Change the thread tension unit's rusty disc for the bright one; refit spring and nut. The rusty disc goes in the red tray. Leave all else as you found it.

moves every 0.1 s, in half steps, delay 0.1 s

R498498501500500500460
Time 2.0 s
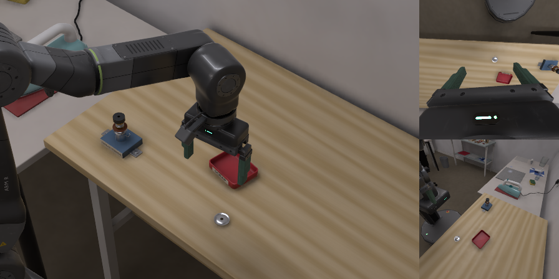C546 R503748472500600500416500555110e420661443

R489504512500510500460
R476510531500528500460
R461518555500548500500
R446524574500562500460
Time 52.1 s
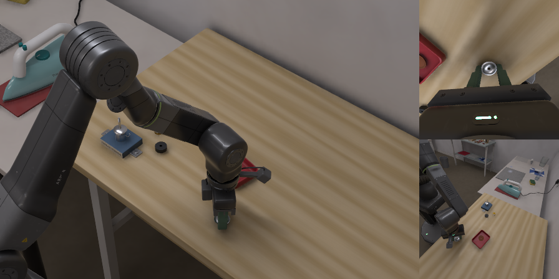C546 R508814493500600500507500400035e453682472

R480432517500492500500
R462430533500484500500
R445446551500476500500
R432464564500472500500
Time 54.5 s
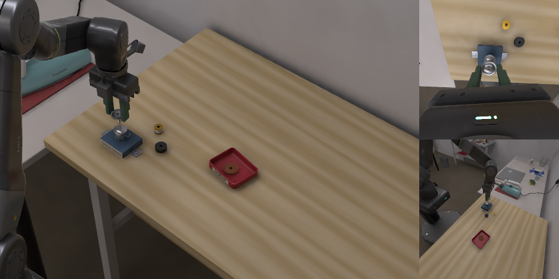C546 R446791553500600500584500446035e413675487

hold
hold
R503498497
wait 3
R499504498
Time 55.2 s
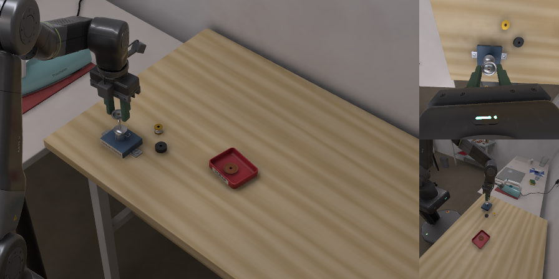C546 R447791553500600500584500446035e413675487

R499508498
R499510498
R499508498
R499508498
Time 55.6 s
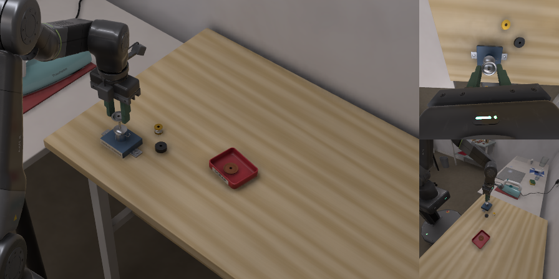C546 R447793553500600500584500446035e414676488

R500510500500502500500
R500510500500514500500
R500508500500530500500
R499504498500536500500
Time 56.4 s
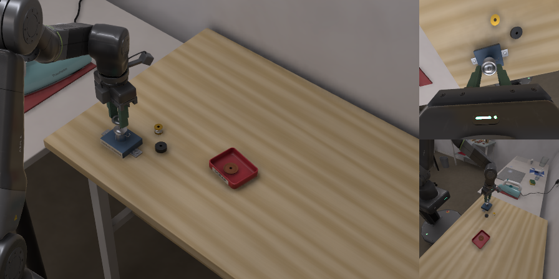C546 R447795553500600500557500418035e414677490

R501504496500538500500
R501500497500538500500
R502500499500538500500
R501500502500536500500
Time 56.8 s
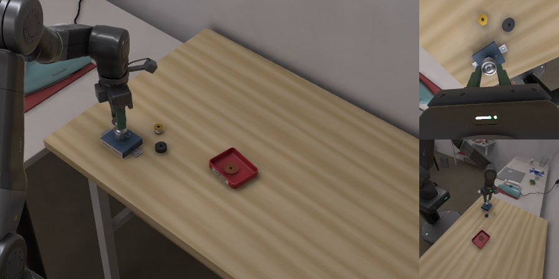C546 R447796553500600500532500405035e414677490

R498500501500536500500
R497498499500538500500
R497500499502536499500
R497500499500522500500
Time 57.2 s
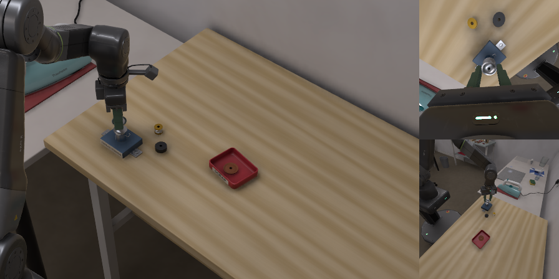C546 R447796553500600500505500400035e414677490

hold
R497498499500500500500
hold
R499500498
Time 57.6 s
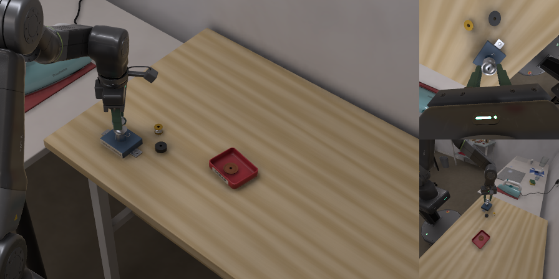C546 R447796553500600500502500400035e414677491

R499512498
R501522497
R501522497
R501514497500500500512
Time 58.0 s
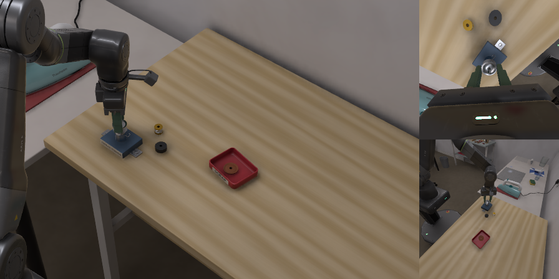C546 R447800553500600500502500400035e415679493

hold
hold
hold
hold
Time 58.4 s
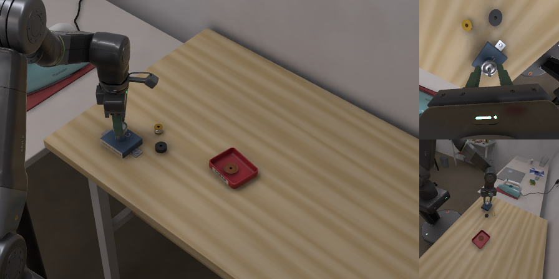C546 R447801553500600500502500400047e415679493

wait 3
R499474496
R502446499500498500494
R517430507500486500500
R540436519500470500500
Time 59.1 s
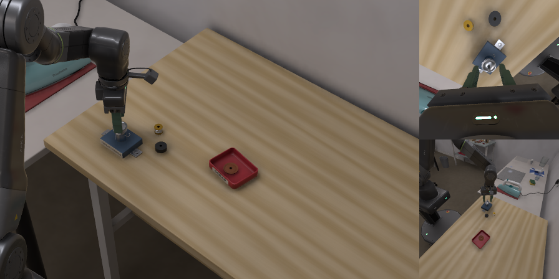C546 R447794553500600500504500400047e414676489

R566472529500450500500
R584512538500436500500
R581548537500438500500
R567566531502448499500
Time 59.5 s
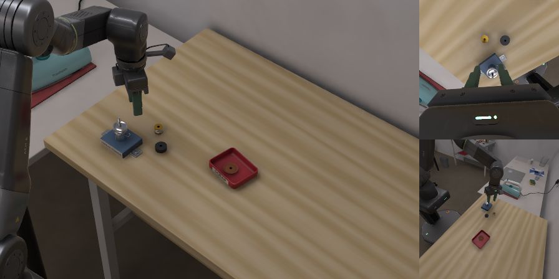C546 R462790560500600499541500409041e423683496

R539566517502468499500
R517556507502486499500
R504536501
R501518497
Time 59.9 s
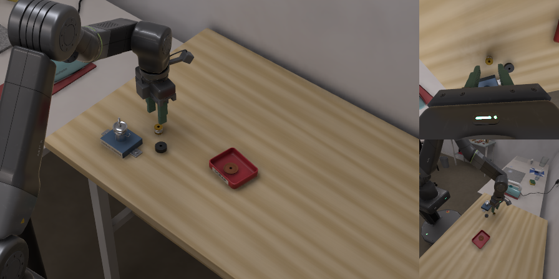C546 R469804564500600500558500419041e427690502

R499506498
R499500498500500500500
hold
hold
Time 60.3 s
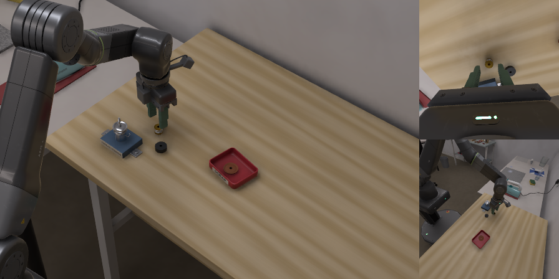C546 R469805564500600500558500419041e428690503

R500514500
R500530500
R499536498
R499532496
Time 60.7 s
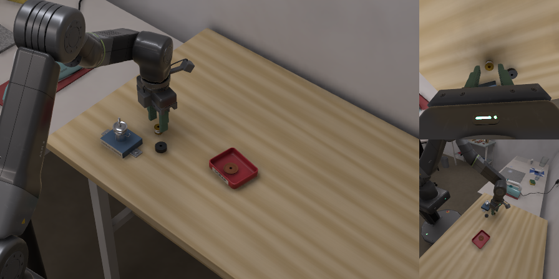C546 R469810564500600500558500419041e429693505

R499522498
R499512498
R499504498
hold
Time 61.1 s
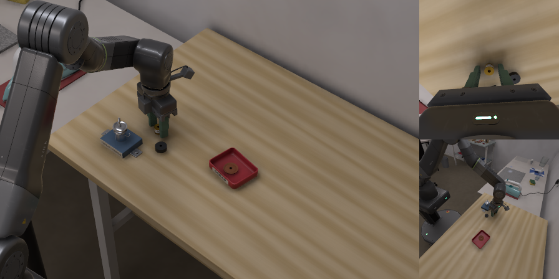C546 R469814564500600500558500419041e429695506

R499498498500500500460
hold
hold
hold
hold
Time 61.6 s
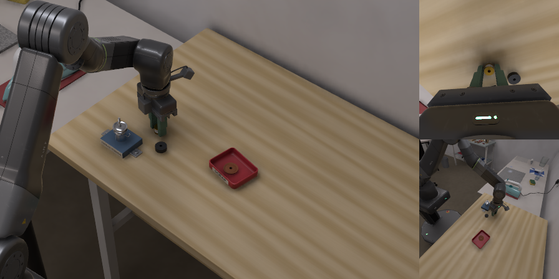C546 R469814564500600500558500419021e429695506

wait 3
R499474498
R499448498
R492420494500496500500
R482406489500492500500
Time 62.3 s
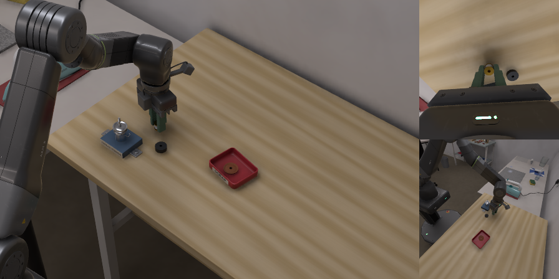C546 R469807564500600500558500419021e427690502

R462408481500482500500
R440424471500472500500
R423446462500464500500
R417468457500460500500
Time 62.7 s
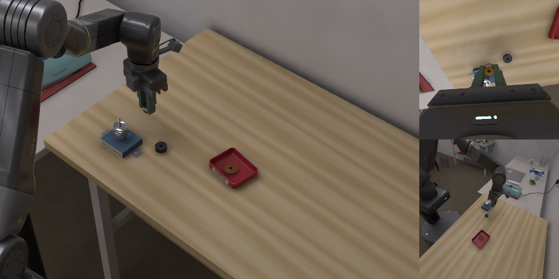C546 R460789559500600500571500429021e418678491

R432494465500466500500
R457514476498478501500
R480518490
R494512496
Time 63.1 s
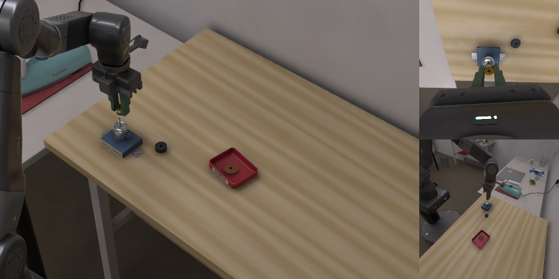C546 R447789553500600500584499446021e413675487

R499504498
hold
hold
R499502498
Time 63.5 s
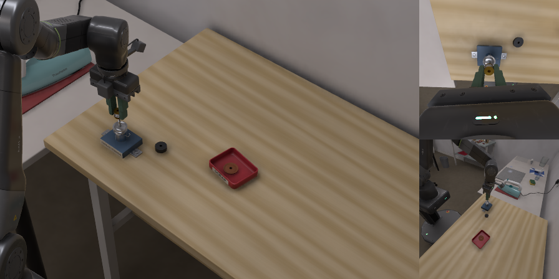C546 R447790553500600499584500446021e413675487

R501508497
R501510497
R499508498
R499508496
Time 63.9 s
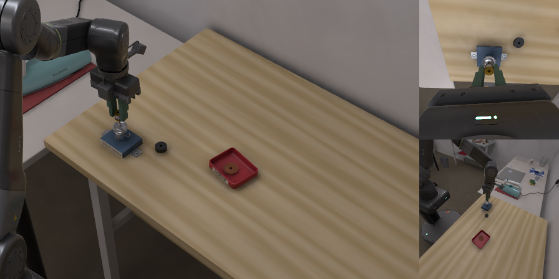C546 R447792553500600499584500446021e414676488

R499510496
R499510498502514499500
R500508500502530499500
R500504500500538500500
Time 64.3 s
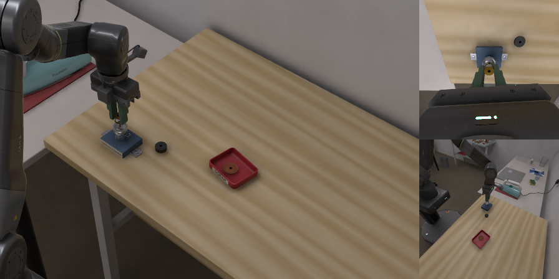C546 R447794553500600500578500437021e414676489

R499502498500538500500
R499502496500538500500
R499500496500536500500
R501500496500536500500
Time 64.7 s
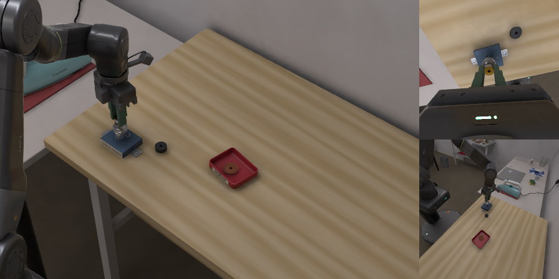C546 R447795553500600500557500418021e414677490

R501500497500538500500
R501502497500538500500
R502502499500538500500
R500502500500538500500
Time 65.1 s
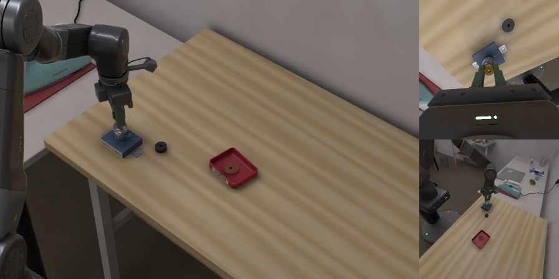C546 R447796553500600500532500405021e414677490

R498500501500536500500
R497500499500536500500
R497502497500534500500
R497502497500522500500
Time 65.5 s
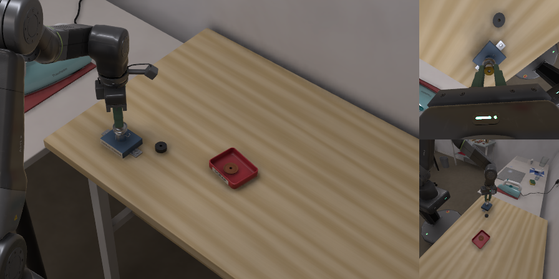C546 R447796553500600499506499400021e414677491

hold
R499498498
hold
R499500498
R499506498
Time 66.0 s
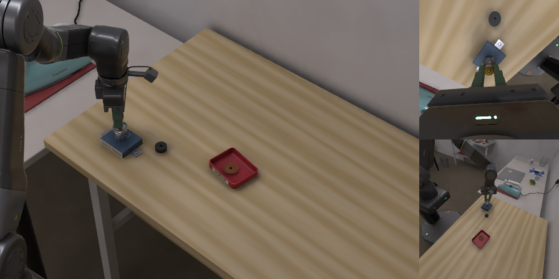C546 R447796553500600499502499400021e414677491

R499512498
R501510497
R501506497502500499513
hold
